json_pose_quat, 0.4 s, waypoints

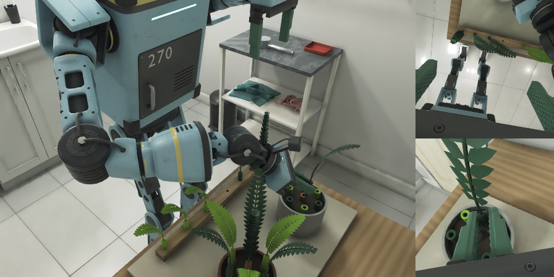R 606 -82 170, 61 51 -60, 64 -77 0, 12. L 431 -28 455, 0 0 -100, 0 -100 0, 110. Base. Camera 770 -639 730, -51 60 -62, 76 65 0
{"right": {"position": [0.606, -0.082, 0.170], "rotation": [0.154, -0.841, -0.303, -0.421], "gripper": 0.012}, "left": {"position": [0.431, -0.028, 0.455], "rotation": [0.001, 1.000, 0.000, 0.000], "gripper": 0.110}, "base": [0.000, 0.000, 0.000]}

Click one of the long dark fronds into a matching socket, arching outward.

{"right": {"position": [0.620, -0.070, 0.166], "rotation": [0.151, -0.843, -0.296, -0.422], "gripper": 0.007}, "left": {"position": [0.431, -0.029, 0.455]}, "base": [-0.001, 0.000, 0.000]}
